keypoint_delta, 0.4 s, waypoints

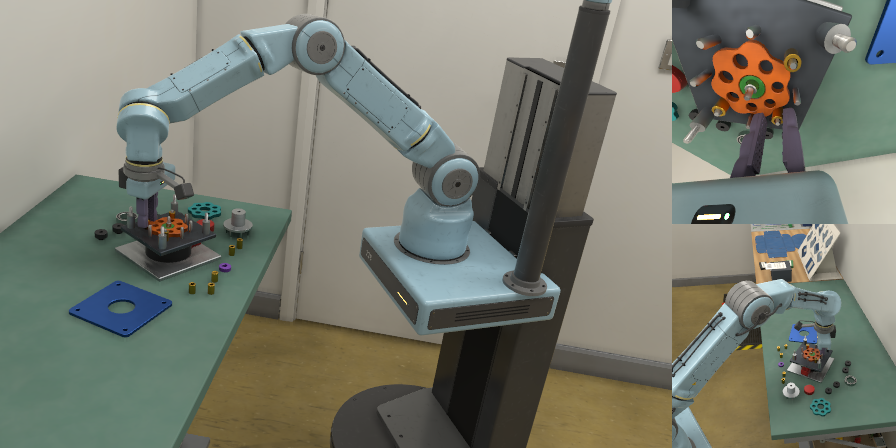R -282 619 1213, 0 100 0, -30 0 -95, 20. Base. Camera 692, 5 44 90, 99 -11 0

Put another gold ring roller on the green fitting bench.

R501500500495500488502500511 B500500500
